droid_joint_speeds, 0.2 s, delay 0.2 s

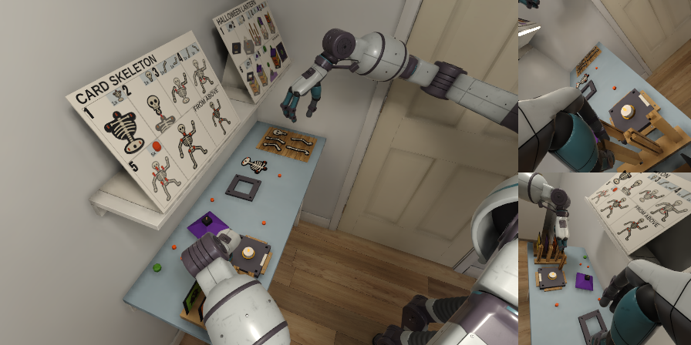R joints 99 25 -69 89 91 -72 -12, 728 89 422, -1 0 -100, 28 96 0, 45, tips 21 25 153, 30 90 155, 6 91 154. L joints 10 61 11 101 87 -69 -64, 567 547 150, 19 11 -98, -49 87 1, 4, tips 21 -40 153, 24 -73 155, 9 -55 80. Torso joints 525. Base. Camera 161 769 958, 55 -48 -69, -63 -77 3

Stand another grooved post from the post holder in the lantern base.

[0.00, 0.00, 0.00, 0.00, 0.00, 0.00, 0.00, 0.62, 0.000, 0.000, 0.000, 0.000, 0.000, 0.000, 0.000, 0.000, 0.000, -0.21, -0.05, 0.07, 0.47, -0.22, 0.11, 0.43, 1.00, 0.000, 0.000, 0.000, 0.000, 0.000, 0.000, 0.000, 0.000, 0.000, 0.000, 0.000, 0.000, 0.00]
